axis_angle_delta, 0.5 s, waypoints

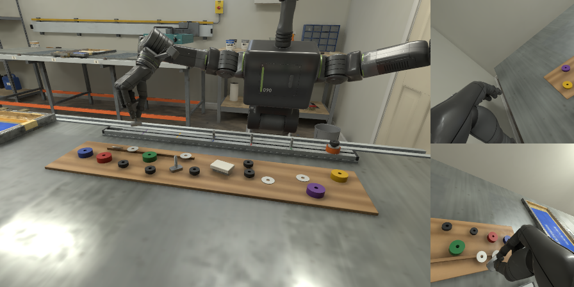R 558 -417 106, 12 4 -99, 82 -56 8, 0, tips 15 36 124, 17 53 126, 6 45 62, -10 43 56, -22 42 51. L 504 382 333, 0 0 -100, -100 0 0, 96, tips 15 12 123, 21 -106 124, 4 -106 125, -13 -107 122, -28 -104 102. Base. Camera 1186 -51 337, -89 -17 -42, -20 98 2

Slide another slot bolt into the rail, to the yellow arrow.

right position: -6.9 -10.3 -0.1; rotation: 0.01 -0.22 -0.98 26.2; thumb: 0.2 0.9 -0.3; index: 0.1 -0.9 -0.3; middle: 0.0 0.0 0.0; ring: 0.0 0.0 0.0; little: 0.0 0.0 0.0
left position: 0.0 0.0 0.0
base: 0.0 0.0 0.0
